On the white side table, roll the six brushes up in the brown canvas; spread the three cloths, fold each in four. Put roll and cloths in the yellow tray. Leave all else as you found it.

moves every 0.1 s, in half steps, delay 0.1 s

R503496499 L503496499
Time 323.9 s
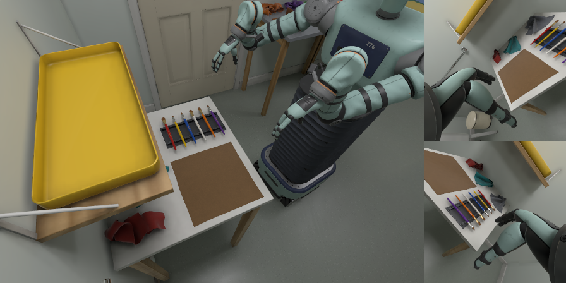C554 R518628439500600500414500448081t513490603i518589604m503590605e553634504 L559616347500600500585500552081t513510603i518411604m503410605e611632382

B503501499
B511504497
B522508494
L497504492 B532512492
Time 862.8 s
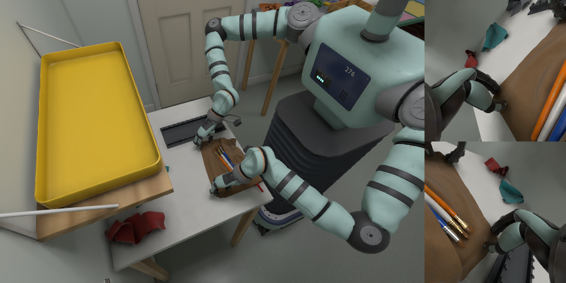C554 R499672374500600500418500443024t513521604i517557605m503558606e509600456 L514672324500600500597500524024t513479604i517443606m503443605e593625279

R502502501 L503504499
R502504501 L502504501
R502504501 L502504501
L504502502
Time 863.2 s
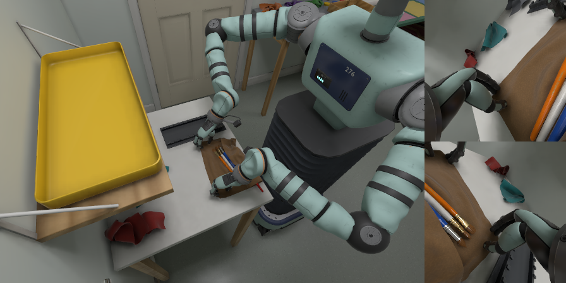C554 R499674373500600500418500443024t513521604i517557605m503558606e509601456 L514673324500600500597500524024t513479604i517443606m503443605e593626279

hold
L503500499
Li501499500
Ri501501500
hold
Lm500499500
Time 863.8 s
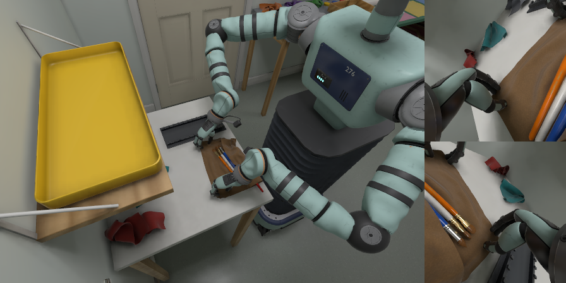C554 R499674373500600500418500443024t513521604i518557605m503558605e509602456 L515674324500600500597500524024t513479604i518443605m503443605e593626280

Rm500500499
R499500497i500501500 L499500497
R496500494 L496500496i500499500
R491500491 L495500493
R486500488m500500501 L494500490
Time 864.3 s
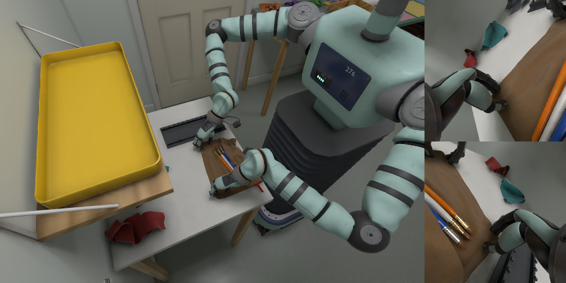C554 R498674372500600500418500443024t513521604i518557605m503557604e509602455 L514674323500600500597500524024t513479604i518443605m503442605e593626280

R484500487 L490500488
R485500486t500501500i499501500 L488500487t499500500
R485500486 L488500487
R483500485 L489500486
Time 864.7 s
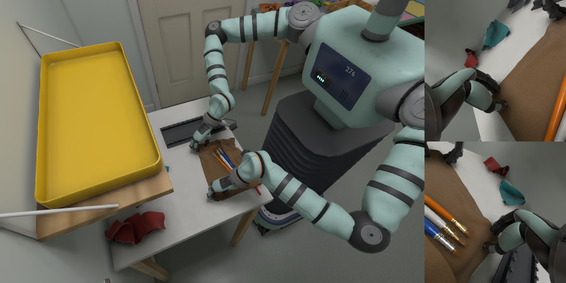C554 R494674369500600500418500443024t513521604i518557605m503557605e508602452 L512674321500600500597500524024t513479604i518443605m503442605e592625279

R481500484m500501500 L489500486
R481500484m500502500 L489500486
R481500484 L489500486i499499500
R481500484i501501501 L489500486
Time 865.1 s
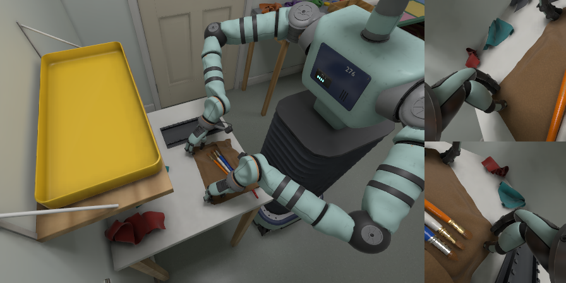C554 R490674366500600500418500443024t513521604i517557605m503557605e508602449 L509674318500600500597500524024t513479604i518442605m503442605e592624279

R483500485m500501501 L488500487
R484500487e498498481 L488500487
R486502488e498496481 L492500489
R487502489m500499500 L492500489i501500500
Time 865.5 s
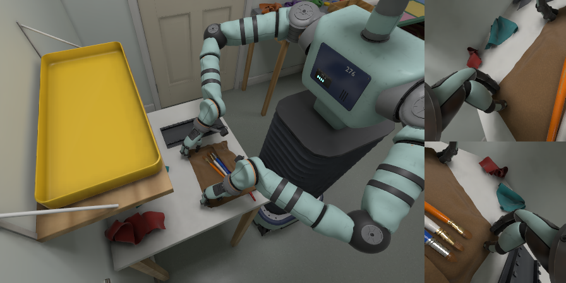C554 R486674363500600500418500443023t513521604i518557605m503558605e507601446 L506674315500600500597500524025t513479604i517442605m503442605e591623279

R489502490i500503500m500501500 L493500492
R490502493m500501500 L494500495
R494502495 L496500496
R496502496i500503501 L497500496
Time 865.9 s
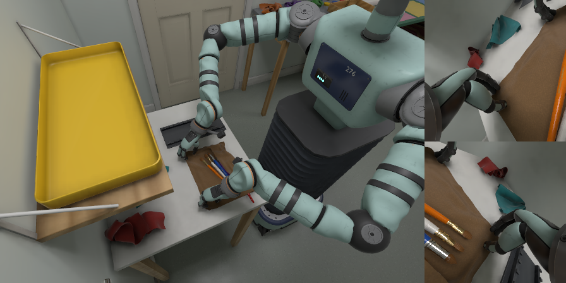C554 R484674361500600500418500443024t513521604i518557605m503558605e507601443 L505674314500600500597500524025t512479604i518442605m503442605e590623279

Lt500499500
Rt500499500
hold
hold
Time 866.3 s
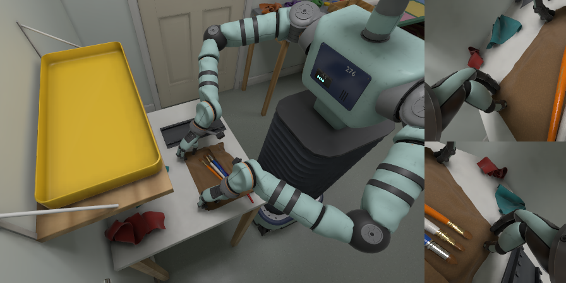C554 R483674360500600500418500443024t513521604i518557605m503558605e507601442 L505674313500600500597500524024t513479604i518442605m503442605e590622279

L503486499t500496500i500503500m500504500
L503474499t500495500i500504500m500505500
L504468500t500495500i500504500m500505500
L508470497t500496500i500504500m500505500
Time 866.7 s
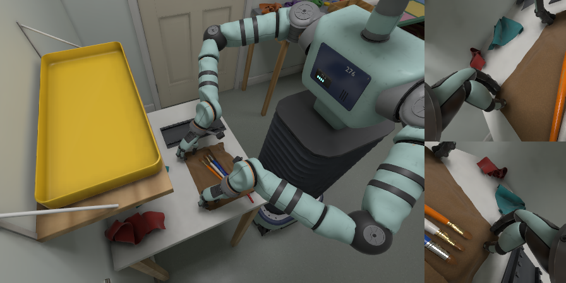C554 R483674360500600500418500443024t513520604i518557605m503558605e507601442 L505671313500600500597500524018t513476604i518445605m503446605e590621278

L515478496500496500500t500496500i500504500m500505500e504486488
Rt500501500i500503500 L523488498500494500500t500496500i500504500m500505500
L534494495500492500500t500496500i500504500m500505500
Ri500504500 L547494492500488500500t500495500i500505500m500505500
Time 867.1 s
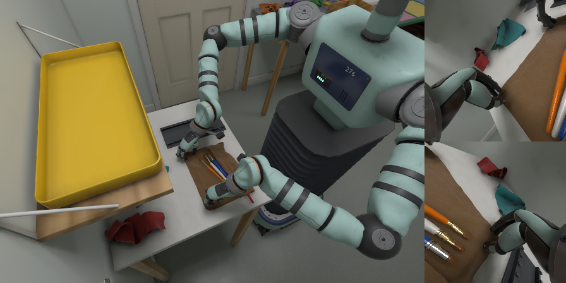C554 R483674360500600500418500443024t513521604i518557605m503558605e507601442 L509667312500600499596501527008t513471605i518450605m503451605e592619276

Rm500499500 L555496492501486498500t500495500i500505500m500505500
L560496492501486498500t500495500i500505500m500505500
Ri500501500 L563496494500484500500t500495500i500505500
Ri500501501 L563498494500484500500t500497499i500502499m500502499
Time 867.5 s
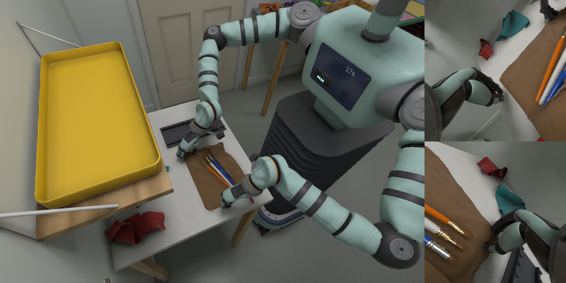C554 R483674360500600500418500443025t513521604i518559605m503557605e507601442 L521666310500600500593500537000t513466605i518455606m503457606e600620272

L561498495501484498500t501492497i499506498m500503498
Ri500500501m500500501 L556498495501486498500t500493498i499505498m500502499
R501502503 L547498496499490497500t500495499i499503499
L536498500498494499500
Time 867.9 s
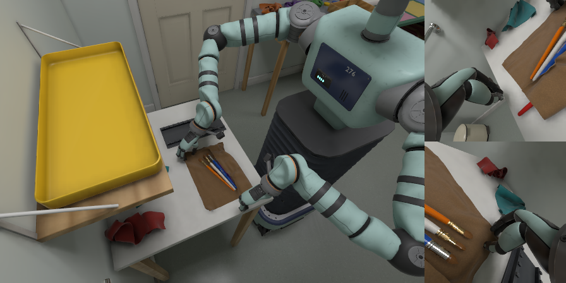C554 R483674360500600500418500443024t513521604i518558606m503557605e507601442 L534666309499600500588500547000t512464604i518456605m503459605e609621269

Rm500501500 L529502501t501496499i500503499
L523508503e512498495
L518514504501500498500
L516518504
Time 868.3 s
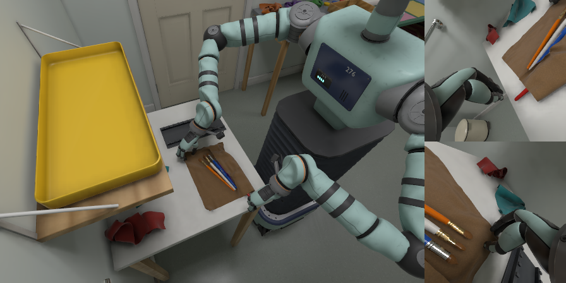C554 R483674360500600500418500443024t513521604i518558606m504557605e507601442 L540668309499600500587501549000t513464605i518456605m503459605e613621267

L514520503t500497499m500501500
Ri500500499 L513518502
L510514503
Rm500501499 L505508503
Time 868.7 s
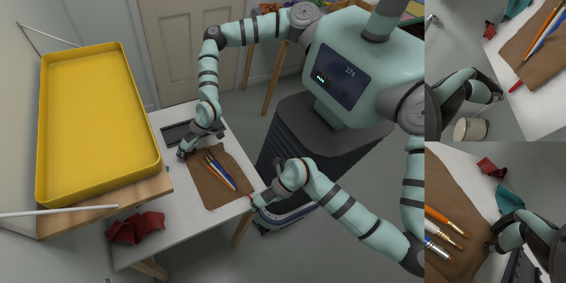C554 R483674360500600500418500443024t513521604i518558605m504557605e507601442 L543672309500600500587500549000t512464605i518456605m503459606e616623268

L501504503
Rt500499500m500501500 L500500504
L498498508
Rt500501500i500501500m500501500 L494496513
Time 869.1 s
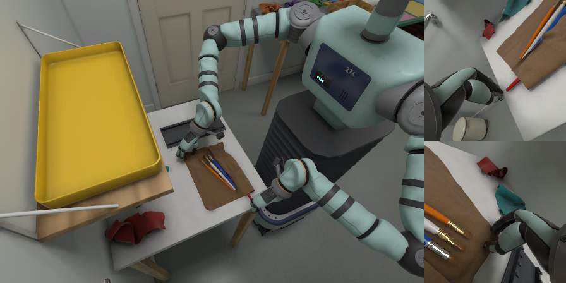C554 R483674360500600500418500443024t513522604i518558605m504558605e507601442 L543674310500600500587500549000t512464605i518456605m503459606e616624268

Rt500505499i500498500m500499500 L493496514
Rt501510498i500495499m500498500 L494498517
Rt501513496i500492498m500496499 L491498518
Rt501509498i500494499 L491496518
